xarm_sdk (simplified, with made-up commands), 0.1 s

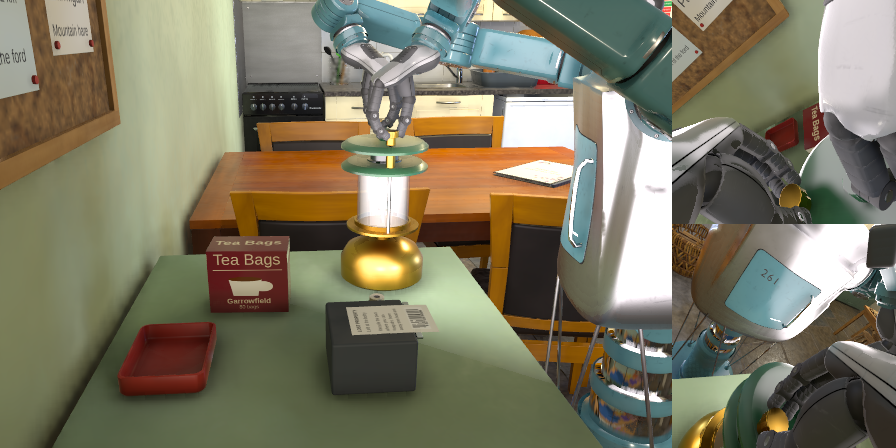R 488 -81 289, 1 -1 -100, -85 53 -1, 20, tips 15 30 125, 24 65 126, 7 66 126. L 448 29 288, 0 0 -100, -73 -68 0, 19, tips 16 -30 125, 24 -64 126, 6 -65 125. Base. Camera 312 959 441, 23 -92 -32, -97 -24 0
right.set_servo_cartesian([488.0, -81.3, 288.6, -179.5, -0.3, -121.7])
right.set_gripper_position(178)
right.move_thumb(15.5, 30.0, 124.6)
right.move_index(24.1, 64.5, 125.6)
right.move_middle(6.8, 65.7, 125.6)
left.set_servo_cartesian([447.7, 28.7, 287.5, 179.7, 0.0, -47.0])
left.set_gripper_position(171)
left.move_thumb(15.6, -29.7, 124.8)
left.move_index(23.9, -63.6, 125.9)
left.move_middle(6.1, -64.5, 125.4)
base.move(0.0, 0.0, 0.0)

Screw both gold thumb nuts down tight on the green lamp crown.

right.set_servo_cartesian([488.0, -81.3, 288.6, -179.5, -0.3, -124.2])
right.set_gripper_position(26)
right.move_thumb(16.5, 44.0, 120.6)
right.move_index(22.1, 54.5, 123.6)
right.move_middle(5.8, 55.7, 122.6)
left.set_servo_cartesian([447.7, 28.7, 286.5, 179.7, 0.0, -50.0])
left.set_gripper_position(26)
left.move_thumb(15.6, -40.7, 121.8)
left.move_index(22.8, -59.9, 123.8)
left.move_middle(6.5, -60.2, 123.6)
